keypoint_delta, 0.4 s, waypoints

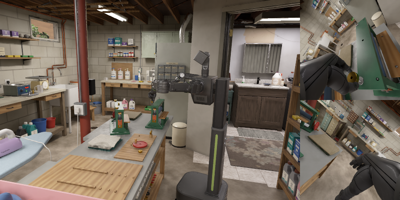R 262 366 2468, -18 98 -5, -97 -17 16, 80, tips 13 -7 104, 17 86 105, 3 85 105, -11 86 102, -23 85 87. L 33 406 1912, -10 99 -4, 28 -1 -96, 14, tips 13 -20 104, 13 -56 105, 5 -38 52, -8 -35 47, -18 -35 43. Base. Camera 667, 0 20 98, 100 -2 0

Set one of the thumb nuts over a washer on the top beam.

R500500500505501500496499501t500499500m500501500r500500500 L501506500495501514503501487t501488497i501511497m500500500r500501501l500500500 B500500500
